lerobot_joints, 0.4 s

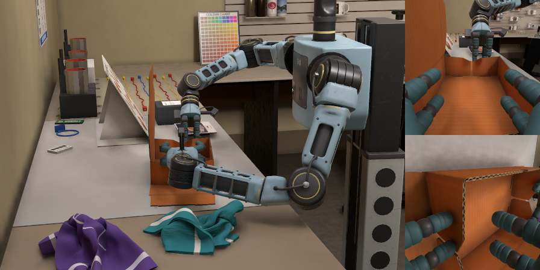R joints 81 71 -99 112 124 -50 -68, 421 -154 59, 0 71 -71, 1 71 71, 37, tips 18 -27 111, 19 26 111, -19 26 111, -19 -27 111. L joints 15 26 -21 93 -65 71 -171, 450 34 93, -1 -100 -4, -100 1 0, 72, tips 19 44 131, 19 -44 131, -19 -44 131, -19 44 130. Torso joints 649. Base. Camera 457 1659 575, -4 -96 -26, -100 4 -2
{"right_j1.pos": 81.5, "right_j2.pos": 70.9, "right_j3.pos": -98.8, "right_j4.pos": 111.6, "right_j5.pos": 123.9, "right_j6.pos": -50.3, "right_j7.pos": -68.2, "right_grip.pos": 33, "right_thumb_x.pos": 18.5, "right_thumb_y.pos": -26.7, "right_thumb_z.pos": 111.0, "right_index_x.pos": 18.6, "right_index_y.pos": 26.5, "right_index_z.pos": 111.0, "right_middle_x.pos": -18.6, "right_middle_y.pos": 26.3, "right_middle_z.pos": 111.0, "right_ring_x.pos": -18.6, "right_ring_y.pos": -26.6, "right_ring_z.pos": 110.9, "left_j1.pos": 15.4, "left_j2.pos": 25.9, "left_j3.pos": -20.9, "left_j4.pos": 92.8, "left_j5.pos": -65.4, "left_j6.pos": 71.0, "left_j7.pos": -170.6, "left_grip.pos": 65, "left_thumb_x.pos": 18.6, "left_thumb_y.pos": 44.3, "left_thumb_z.pos": 130.8, "left_index_x.pos": 18.6, "left_index_y.pos": -44.1, "left_index_z.pos": 131.1, "left_middle_x.pos": -18.6, "left_middle_y.pos": -44.0, "left_middle_z.pos": 131.2, "left_ring_x.pos": -18.6, "left_ring_y.pos": 43.8, "left_ring_z.pos": 130.3, "t1.pos": 648.5, "forward.pos": 0.0, "left.pos": 0.0, "turn_left.pos": 0.0}

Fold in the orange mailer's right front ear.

{"right_j1.pos": 81.4, "right_j2.pos": 69.8, "right_j3.pos": -98.7, "right_j4.pos": 111.3, "right_j5.pos": 123.5, "right_j6.pos": -49.6, "right_j7.pos": -67.3, "right_grip.pos": 33, "right_thumb_x.pos": 18.5, "right_thumb_y.pos": -26.3, "right_thumb_z.pos": 111.2, "right_index_x.pos": 18.6, "right_index_y.pos": 27.0, "right_index_z.pos": 110.8, "right_middle_x.pos": -18.6, "right_middle_y.pos": 26.4, "right_middle_z.pos": 111.3, "right_ring_x.pos": -18.6, "right_ring_y.pos": -27.1, "right_ring_z.pos": 110.9, "left_j1.pos": 15.3, "left_j2.pos": 24.9, "left_j3.pos": -20.9, "left_j4.pos": 90.9, "left_j5.pos": -64.8, "left_j6.pos": 71.6, "left_j7.pos": -172.6, "left_grip.pos": 65, "left_thumb_x.pos": 18.6, "left_thumb_y.pos": 44.6, "left_thumb_z.pos": 130.8, "left_index_x.pos": 18.6, "left_index_y.pos": -44.0, "left_index_z.pos": 130.5, "left_middle_x.pos": -18.6, "left_middle_y.pos": -46.0, "left_middle_z.pos": 130.2, "left_ring_x.pos": -18.6, "left_ring_y.pos": 43.2, "left_ring_z.pos": 131.0, "t1.pos": 647.8, "forward.pos": 0.0, "left.pos": 0.0, "turn_left.pos": 0.0}
